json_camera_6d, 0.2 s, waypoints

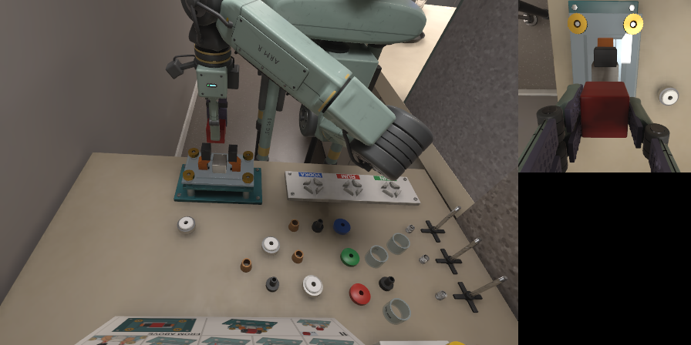R -95 -104 582, -8 68 73, 2 74 -68, 39. Base. Camera 571, 9 -68 -73
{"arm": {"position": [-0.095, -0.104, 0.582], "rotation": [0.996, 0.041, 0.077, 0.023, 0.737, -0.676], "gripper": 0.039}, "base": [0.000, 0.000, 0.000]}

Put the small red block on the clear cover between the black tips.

{"arm": {"position": [-0.091, -0.088, 0.599], "rotation": [0.996, 0.051, 0.071, 0.010, 0.737, -0.676], "gripper": 0.034}, "base": [0.000, 0.000, 0.000]}
